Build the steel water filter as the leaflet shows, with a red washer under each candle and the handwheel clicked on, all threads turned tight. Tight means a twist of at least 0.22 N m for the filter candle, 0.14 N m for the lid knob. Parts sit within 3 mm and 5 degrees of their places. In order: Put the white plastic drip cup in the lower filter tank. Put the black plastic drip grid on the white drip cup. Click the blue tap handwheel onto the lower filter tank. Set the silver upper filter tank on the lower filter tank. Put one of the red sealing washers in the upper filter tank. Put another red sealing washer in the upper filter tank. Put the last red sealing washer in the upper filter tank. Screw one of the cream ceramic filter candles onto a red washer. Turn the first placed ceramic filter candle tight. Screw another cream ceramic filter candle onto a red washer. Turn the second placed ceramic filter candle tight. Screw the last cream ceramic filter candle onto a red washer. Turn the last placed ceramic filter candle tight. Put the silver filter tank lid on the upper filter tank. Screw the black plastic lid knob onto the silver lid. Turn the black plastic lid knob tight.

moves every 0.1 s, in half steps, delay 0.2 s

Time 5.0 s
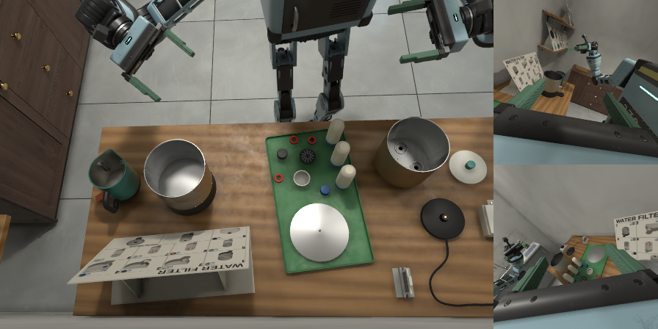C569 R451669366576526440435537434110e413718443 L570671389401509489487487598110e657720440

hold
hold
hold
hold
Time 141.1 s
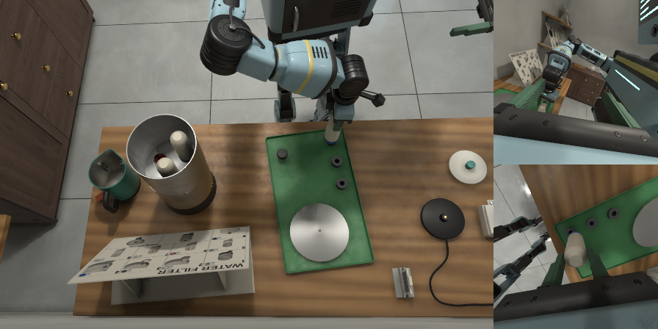C569 R548748376499600495494495400042e478665382 L599671406401509489488487598110e671720464

R418406456467462520500e435422535
R415406460472464519500e424434541
R409408466477466521500e416446546
R405412471485468521500e410458552
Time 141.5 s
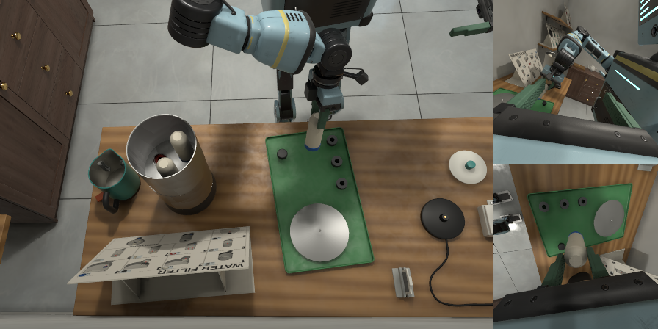C569 R530725366493594466526469409042e464648387 L599671406401509489488487598110e671721465

R403412474489470521500e407468558
R402412480492472519500e406478566
R401418483495472519500e408492567
R401416483498474520500e417496568
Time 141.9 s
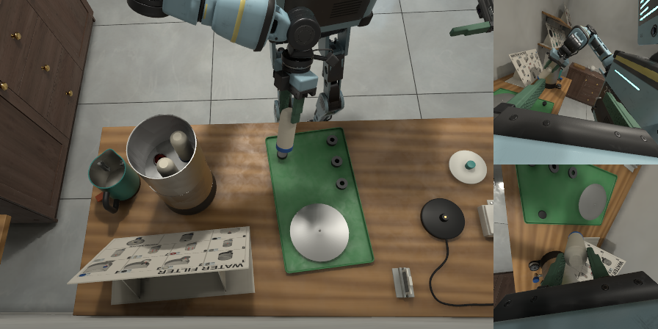C569 R509706360490588454551465422042e445638399 L599671406401509489487487598110e671721464

R401418483498474520500
R399418484498474520500
R395422484502474520500
R390434484507474519500e445538545
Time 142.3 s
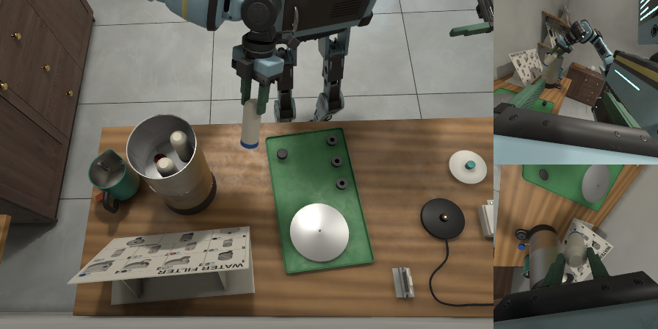C569 R491690357488586450568471433042e426638413 L599671406401509489487487598110e671721464

R386446485513474518500
R382460487519474516500
R381470488525474515500
R379480489526474512500
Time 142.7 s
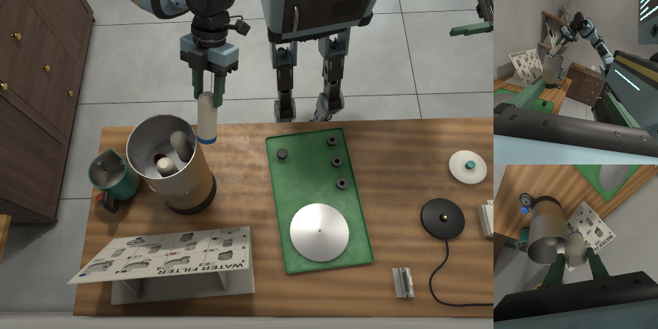C569 R464675354487588454585486449042e414646424 L599671406401509489487487598110e671721464

R386488489528476509500
R395500489529478506500e497502502
R420528480529484499500e505498490
R445554470528492492500e513500476
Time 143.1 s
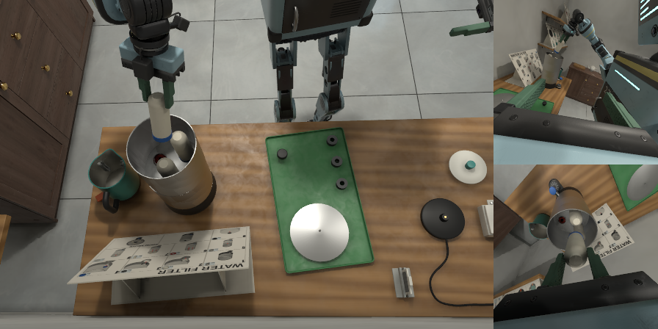C569 R439672352488595470594501466042e409651428 L599671406401509489487487598110e671721464

R460574465529498490500e519502465
R467572469526500489500
R473562474522500489500
R481550481516500492500
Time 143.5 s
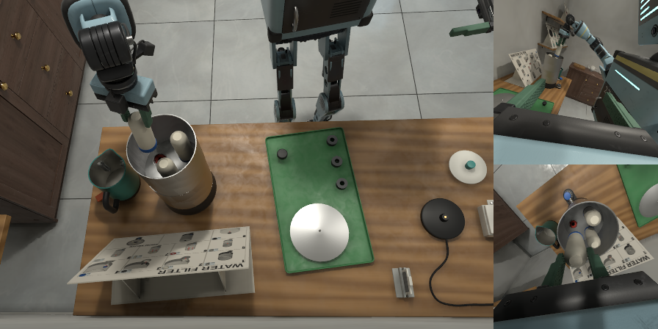C569 R427684346495599490596502472042e412651424 L599671406401509489487487598110e671721464

R491526489
R496508498502500499500
R500498500
hold
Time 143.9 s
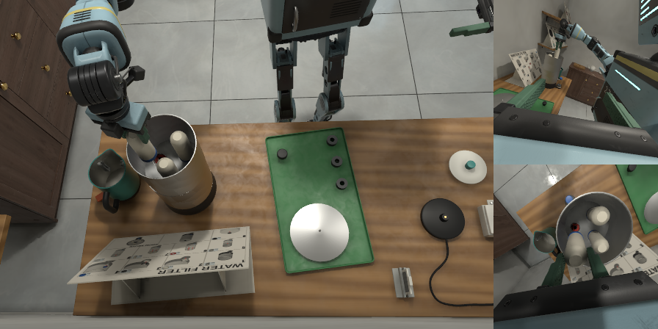C569 R423693343500600500596500472042e415652418 L599671406401509489487487598110e671720465

hold
R500498500
hold
hold
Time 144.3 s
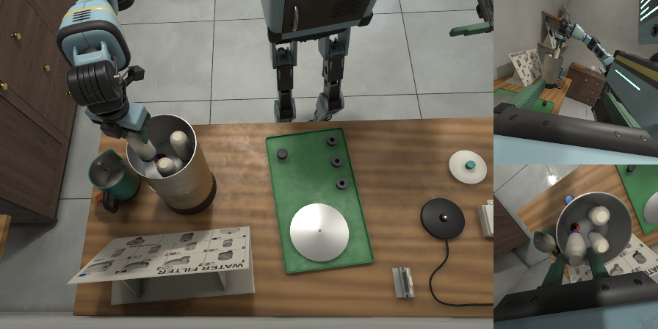C569 R423693343500600500596500472042e416652418 L599671406401509489488487598110e671720465

hold
R505522509
R509544518
R507554519
R507548515
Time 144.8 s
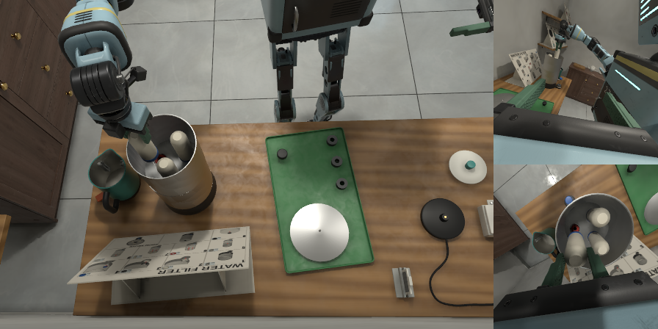C569 R424696344500600500596500472042e415653418 L599671406401509489488487598110e671720465

R505542509
R503534505
R501520502
hold
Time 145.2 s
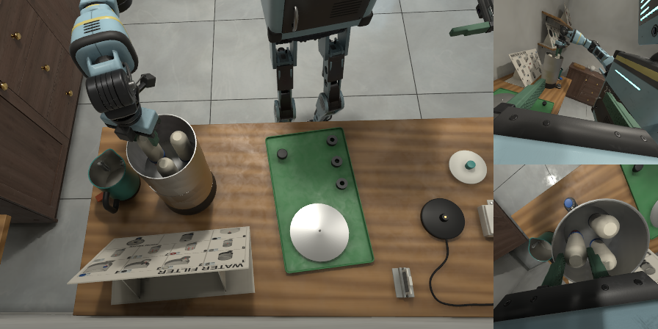C569 R425706347500600500596500472042e411658421 L599671406401509489488487598110e671720465

hold
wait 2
R500502500
R500508500
R500510500
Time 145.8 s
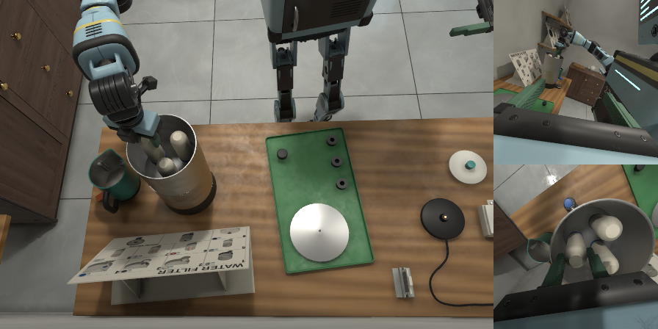C569 R425708347500600500596500472042e411659422 L599671406401509489488487598110e671720465

R500510500
R501510502
R501510502
R500510500
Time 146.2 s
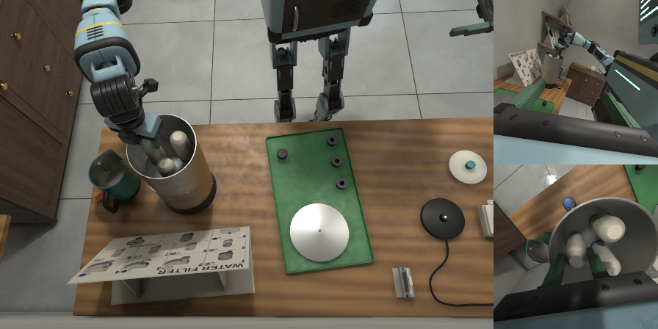C569 R425710347500600500596500472042e411660422 L599671406401509489488487598110e671720465

R500498500
R503498501
hold
hold
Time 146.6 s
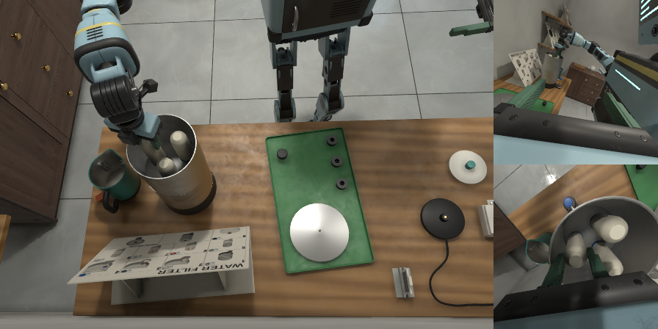C569 R424711347500600500596500472042e410660422 L599671406401509489487487598110e671720465

hold
hold
R504504500500518500500
R504508500500540500500
R504510500500572500500
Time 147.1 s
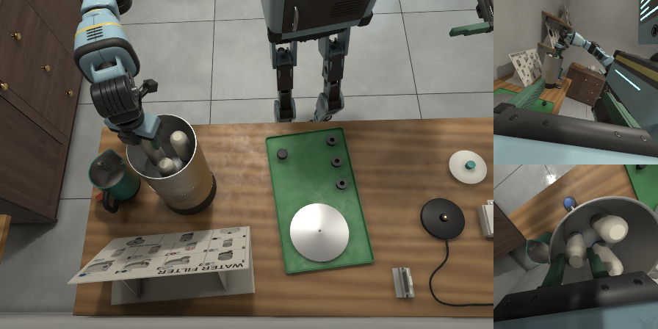C569 R424711347500600500596500472042e410660422 L599671406401509489488487598110e671720464

R504510500500600500500
R504510500502612499500e502496499
R503510501501614497500e500496500
R503510501499614498500e498502501
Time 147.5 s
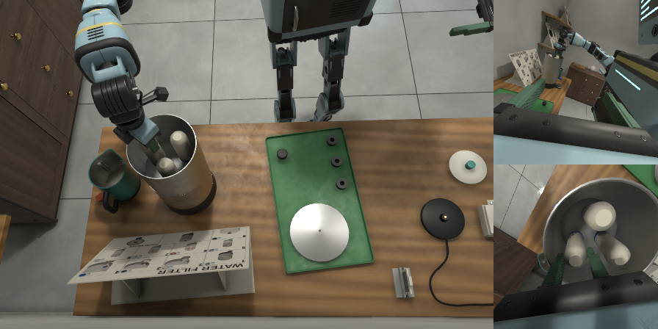C569 R424711347500600499571500429042e410661422 L599671406401509489488487598110e671720465

R503510501499616498500e498502501
R503508501499616498500e499498503
R503508501499616498500
R503508501499616498500
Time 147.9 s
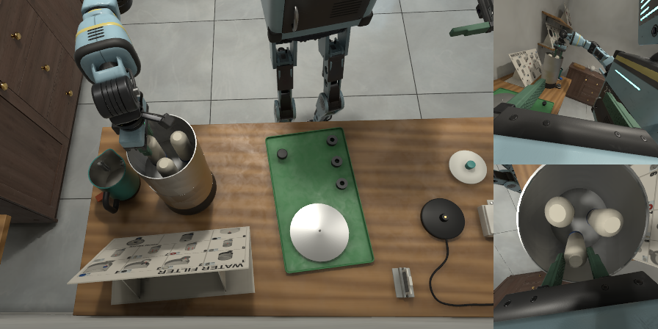C569 R424711347500600500494500400042e411660422 L599671406401509489488487598110e671721464

R504508502498614501500
R504508502498614501500
R504508502500616500500e499496503
R504508502499616498500e499494503
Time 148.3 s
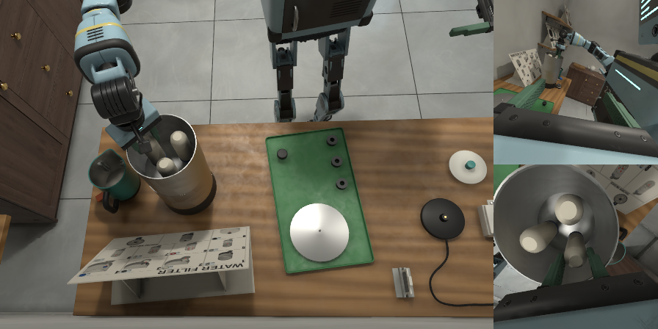C569 R424711346500600500421500439042e411660422 L599671406401509489488487598110e671720465

R504508502500616500500e500500500
R504508502500614500500
R504508502499614498500
R505508504499616498500
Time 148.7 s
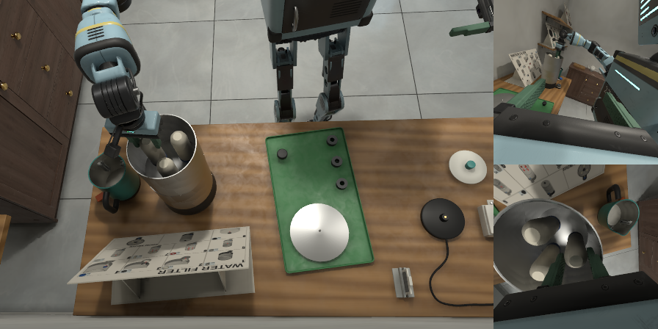C569 R424711346499600499400499509042e411659422 L599671406401509489488487598110e671720464

R507508503501616497500
R507508503501614497500
R505508501501614497500
R505508501499616498500
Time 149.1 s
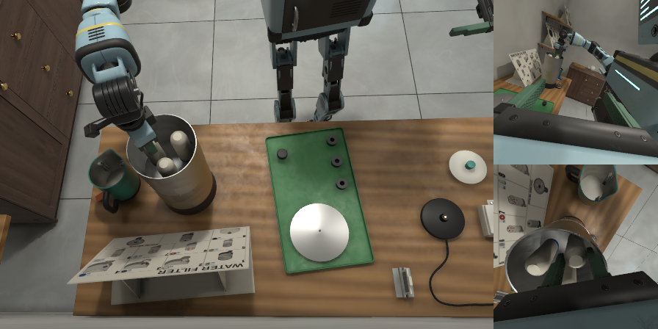C569 R424711346499600500450500586042e411659422 L599671406401509489488487598110e671720464

R505508501499616498500e499498503
R505508501499616498500e499496503
R505508501499610498500e499498503
R505508501497586499500
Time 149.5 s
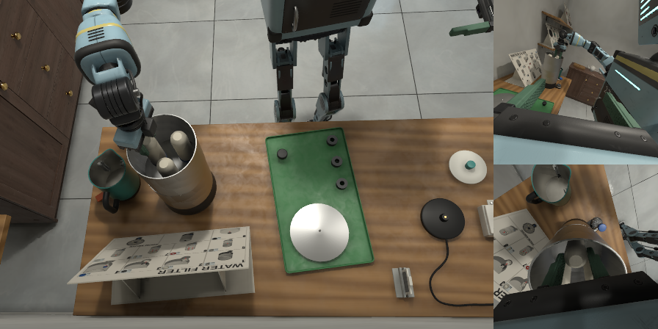C569 R424711347499600501521500598042e411659421 L599671406401509489488487598110e671720465

R505506501499556498500
R504502500500528500500
R505498501500510500510
R505498501500502500506
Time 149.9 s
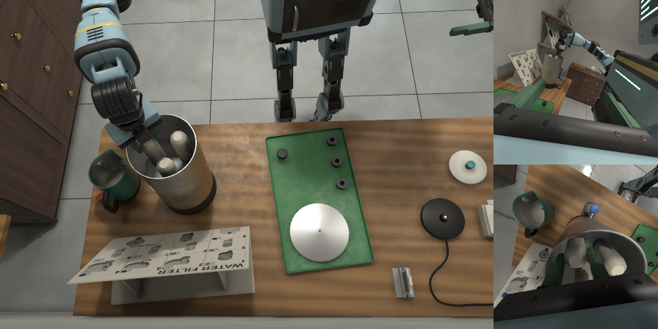C569 R424711347500600500582500558042e411659422 L599671406401509489488487598110e671720465

R503496501500496500500
R500486500502472499500
R500474500502444499500
R500480500500418500500
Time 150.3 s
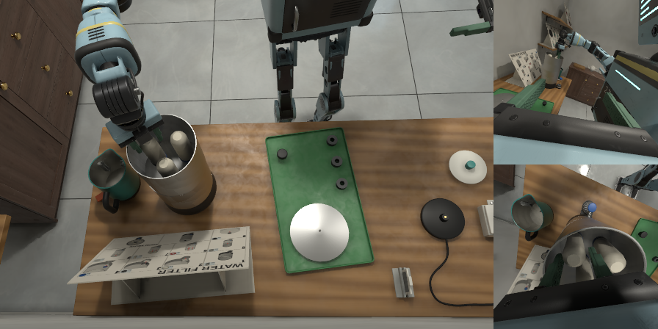C569 R425711347500600500583500555048e411659422 L599671406401509489487487598110e671720465

R500494500500402500500
R499500498500394500500e500498500
R499502498501392502500
R500500500501392502500
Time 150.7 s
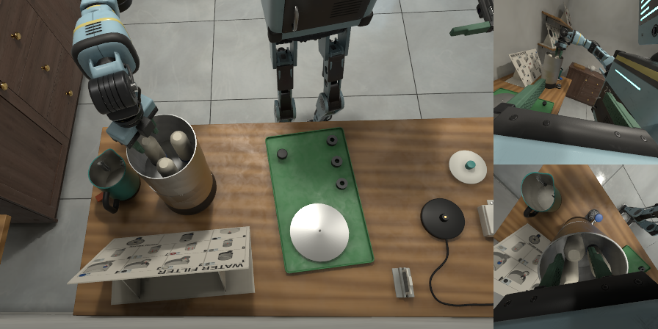C569 R425707347500600500541500591048e411659422 L599671406401509489487487598110e671720465

R500500500502392499500
R500500500502394499500e502496499
R500502500500394500500
R500500500500392500500
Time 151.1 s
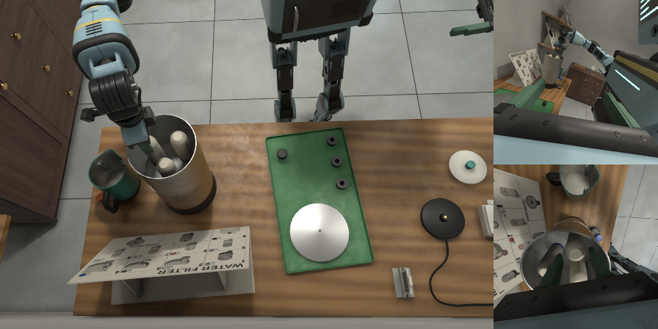C569 R425707347500600500472500596048e411659422 L599671406401509489488487598110e671720464

R500504500502392499500
R499500498500392500500
R500500500500392500500
R501500502500392500500e498500501
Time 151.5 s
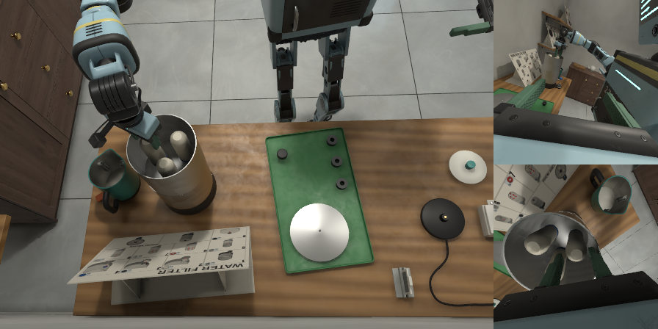C569 R425707347500600500408500538048e411659422 L599671406401509489488487598110e671720465

R500500500500392500500
R500500500500392500500
R500500500502392499500
R500510500503392501500e502498499
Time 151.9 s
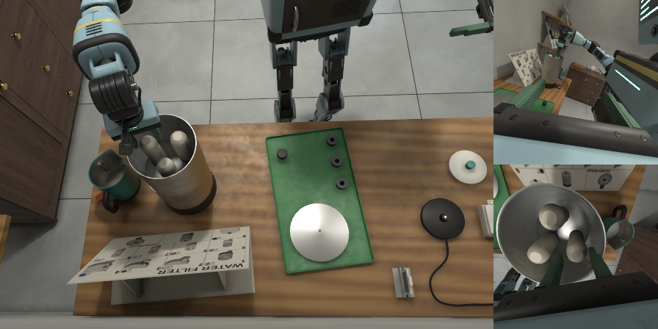C569 R425707347500600499408500460048e411660422 L599671406401509489488487598110e671721464

R500514500500400500500e500498500
R500512500500432500500
R500510500500468500460
R500506500500490500460
